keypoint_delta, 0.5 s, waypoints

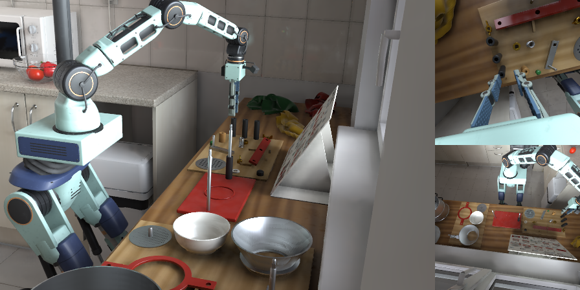R 80 536 1878, 0 100 1, -26 1 -97, 37. Base. Camera 663, 1 34 94, 100 -3 0

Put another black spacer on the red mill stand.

R503523518503500499503500499 B500500500
